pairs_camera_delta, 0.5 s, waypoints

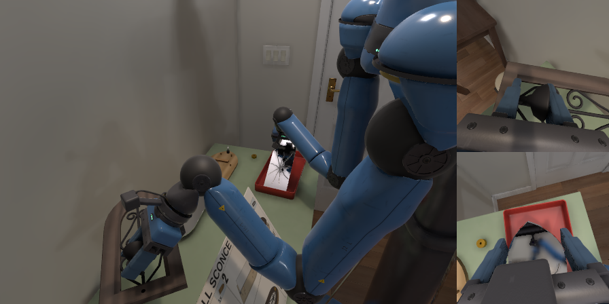R 268 -42 1255, 25 44 86, 92 17 -35, 89. L -189 213 526, -63 77 15, -34 -44 83, 39. Base. Camera 766, -4 -85 -53

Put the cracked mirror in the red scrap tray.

R: position x=+15 y=+36 z=+56 rotation rx=-17.2 ry=-3.5 rz=+6.8 grip=-10 | L: position x=+0 y=-1 z=+0 rotation rx=+0.4 ry=-0.1 rz=+0.1 grip=-10 | base forward=+0 left=+0 turn_left=+0.0
